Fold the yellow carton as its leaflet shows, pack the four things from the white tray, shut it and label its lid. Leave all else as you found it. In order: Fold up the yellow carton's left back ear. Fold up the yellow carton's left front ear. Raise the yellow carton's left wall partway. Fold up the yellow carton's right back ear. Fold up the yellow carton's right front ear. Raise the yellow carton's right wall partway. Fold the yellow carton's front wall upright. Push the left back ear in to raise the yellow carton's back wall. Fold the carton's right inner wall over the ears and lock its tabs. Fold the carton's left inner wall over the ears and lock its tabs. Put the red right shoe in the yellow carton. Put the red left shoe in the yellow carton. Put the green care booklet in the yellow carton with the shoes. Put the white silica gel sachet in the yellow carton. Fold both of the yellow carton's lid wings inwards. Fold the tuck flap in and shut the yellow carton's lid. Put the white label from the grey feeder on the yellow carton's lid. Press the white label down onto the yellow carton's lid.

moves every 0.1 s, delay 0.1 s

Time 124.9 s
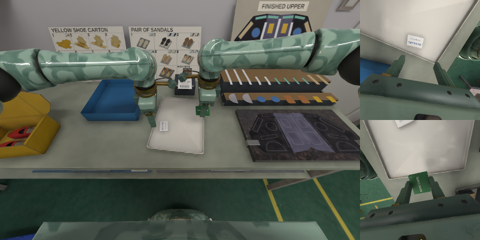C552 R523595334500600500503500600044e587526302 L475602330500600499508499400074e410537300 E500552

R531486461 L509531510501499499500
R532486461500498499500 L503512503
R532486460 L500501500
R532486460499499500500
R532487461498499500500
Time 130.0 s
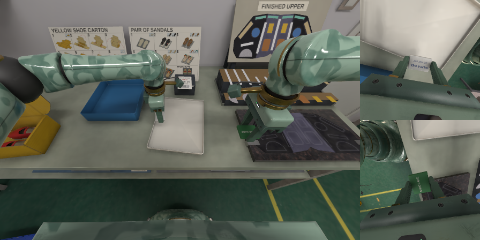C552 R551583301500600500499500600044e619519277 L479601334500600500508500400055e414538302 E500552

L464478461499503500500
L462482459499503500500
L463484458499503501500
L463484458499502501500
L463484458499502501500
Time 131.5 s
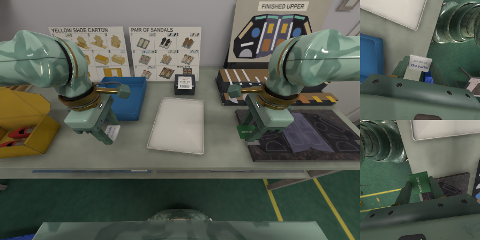C552 R551583301500600500499500600044e619519277 L449583300500600500501500400055e379527276 E500552

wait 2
B500501500
B500505501
B499510502
B498516503
B498522503
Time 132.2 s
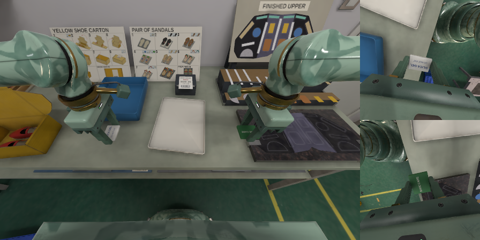C552 R551583301500600500499500600044e619519277 L448583300500600500501500400055e379527276 E500552

B497527504
B497532505
B496537506
B496541506
B495545507
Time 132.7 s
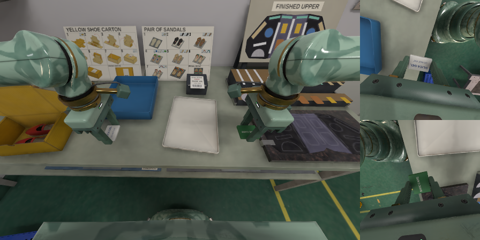C552 R551583301500600500499500600044e619519277 L448583300500600500501500400055e379527276 E500552

B495549508
B494553509
B494556509
B494558509
B494559509
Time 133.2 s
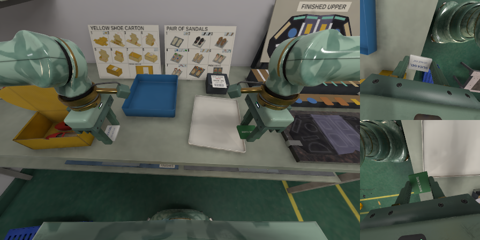C552 R551583301500600500499500600044e619519277 L448583300500600500501500400055e379527276 E500552

B493561510
B493562510
B493563510
B494563510
B494562510
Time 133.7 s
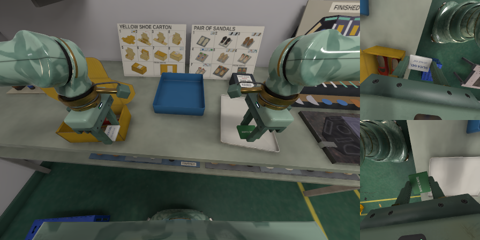C552 R551583301500600500499500600044e619519277 L449583300500600500501500400055e379527276 E500552

B494560510
B493559510
B494557509
B494554509
B495551508
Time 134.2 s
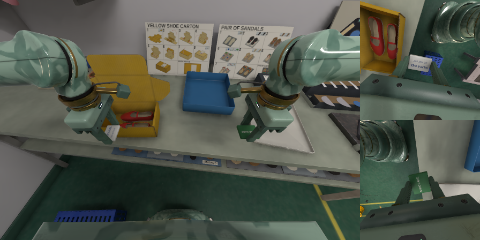C552 R551583301500600500499500600044e619519278 L449583300500600500501500400055e379527276 E500552

B495548508
B495544507
B496539507
B497535505
B497530505
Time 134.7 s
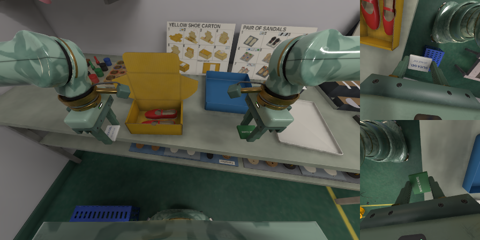C552 R551583301500600500499500600044e620519278 L449584300501600500501500400055e380527276 E500552

B497525504
B498520503
B499514502
B499508501
hold
